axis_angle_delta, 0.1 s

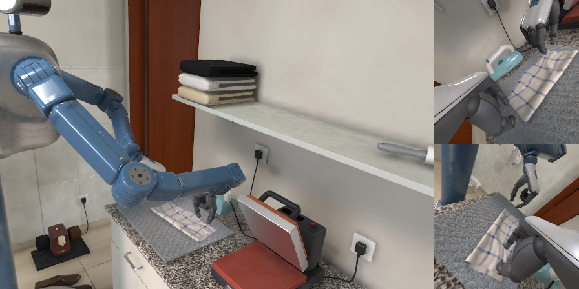R 633 -478 84, 0 1 -100, -16 99 1, 23, tips 21 35 177, 22 97 178, 9 62 105, -14 57 94, -30 56 85. L 540 -195 103, 0 0 -100, -98 19 0, 17, tips 21 -40 176, 22 -94 178, 9 -62 105, -14 -57 94, -30 -56 84. Camera -137 -1450 862, 61 72 -33, 78 -62 7

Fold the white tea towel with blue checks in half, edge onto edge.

right position: 0.0 0.0 0.0; rotation: 0.76 0.17 -0.62 0.1; gripper: 2.3; thumb: 0.0 -0.1 0.0; index: 0.0 0.0 0.0; middle: -0.1 0.0 0.0; ring: 0.0 0.0 0.0; little: 0.0 0.0 0.0
left position: 0.9 -5.5 -0.5; rotation: -0.06 -0.37 0.93 2.7; gripper: 1.2; thumb: 0.0 -0.2 0.0; index: 0.0 0.3 0.0; middle: 0.0 0.0 0.1; ring: 0.0 0.0 0.0; little: 0.0 0.0 0.0
